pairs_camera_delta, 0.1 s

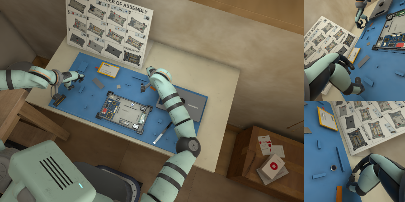R -6 -107 1083, -3 36 93, -27 -90 34, 4, tips 15 27 91, 15 50 92, 6 38 53. L -336 -74 985, -3 36 93, -72 64 -27, 14, tips 14 -21 91, 14 -58 91, 5 -37 62. Base. Camera 996, 3 -36 -93

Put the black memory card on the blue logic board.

R: position x=-2 y=+1 z=-1 rotation rx=+0.1 ry=-3.2 rz=-8.4 grip=-4 thumb thumb_x=+1 thumb_y=+11 thumb_z=-6 index index_x=+2 index_y=-10 index_z=-6 middle middle_x=+0 middle_y=+0 middle_z=+0 | L: position x=+0 y=+0 z=+0 rotation rx=+0.0 ry=-0.1 rz=+0.0 grip=+1 thumb thumb_x=+0 thumb_y=+0 thumb_z=+0 index index_x=+0 index_y=+0 index_z=+0 middle middle_x=+0 middle_y=+0 middle_z=+0 | base forward=+0 left=+0 turn_left=+0.0
